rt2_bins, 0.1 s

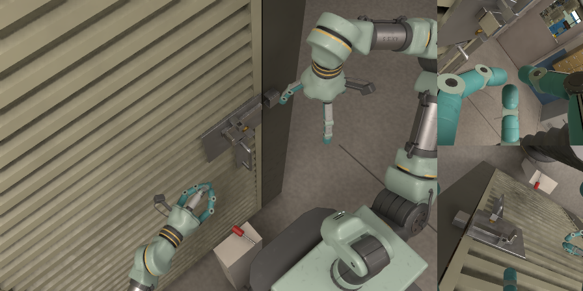R 322 -207 1378, 0 0 -100, 0 100 0, 142, tips 0 -82 147, 71 41 147, -71 41 147. L 418 80 1156, 31 -94 -14, -13 -19 97, 12, tips 0 18 144, 11 -6 143, -10 -6 143. Camera 29 224 2176, 41 -22 -89, -62 -78 -10

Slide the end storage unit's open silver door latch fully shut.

0 128 128 128 128 128 128 0 128 128 128 128 128 128 128 128 128 128 120 125 120 124 133 209 128 128 128 128 128 128 128 128 128
